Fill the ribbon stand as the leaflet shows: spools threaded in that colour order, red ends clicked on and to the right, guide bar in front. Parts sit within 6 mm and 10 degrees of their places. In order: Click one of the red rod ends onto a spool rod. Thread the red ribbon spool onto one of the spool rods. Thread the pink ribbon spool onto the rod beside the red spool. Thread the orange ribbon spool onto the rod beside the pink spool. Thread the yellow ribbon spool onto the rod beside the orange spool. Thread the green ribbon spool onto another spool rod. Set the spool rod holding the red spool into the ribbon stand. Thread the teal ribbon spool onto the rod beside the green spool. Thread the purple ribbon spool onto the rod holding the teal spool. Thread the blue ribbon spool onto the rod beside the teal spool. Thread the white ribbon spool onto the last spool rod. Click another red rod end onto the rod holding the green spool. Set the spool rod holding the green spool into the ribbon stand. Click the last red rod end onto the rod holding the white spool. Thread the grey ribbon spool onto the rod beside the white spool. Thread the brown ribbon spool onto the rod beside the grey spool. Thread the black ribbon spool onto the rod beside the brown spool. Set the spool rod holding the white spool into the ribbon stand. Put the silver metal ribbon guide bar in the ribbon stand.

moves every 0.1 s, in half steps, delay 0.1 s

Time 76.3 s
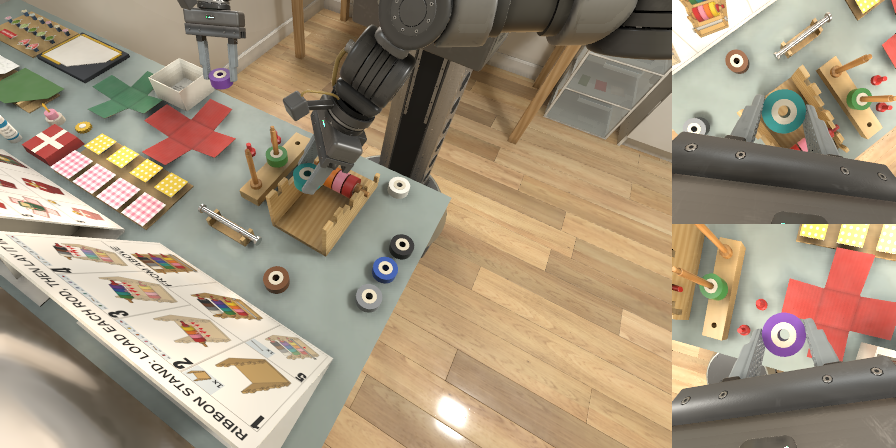C557 R440617417496589455400500510048e416540501 L488612350455589492483500599047e578537343

L443510615
L446510614
L450508605
L456508590
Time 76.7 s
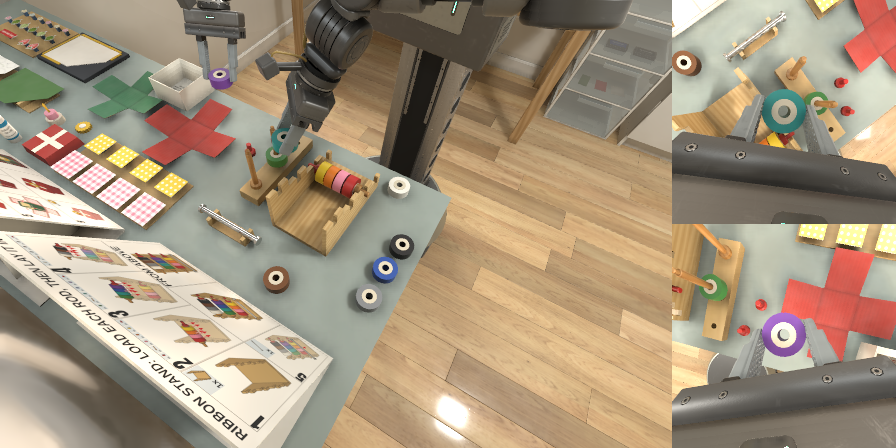C557 R440617417495589455400500510048e416539500 L477614372455589492483500599047e561537352

L464506576
L475504552
L482504536
L492502518
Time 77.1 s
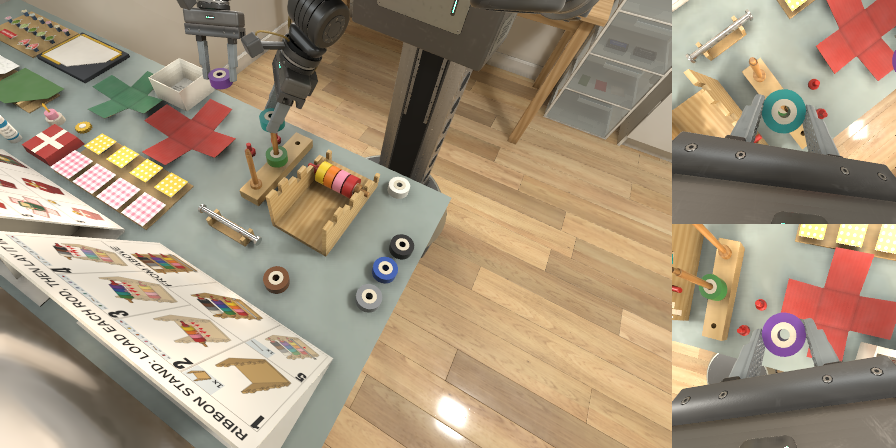C557 R440617417495589455400500510048e416539500 L471615384455589492483500599047e554537358

hold
hold
hold
hold
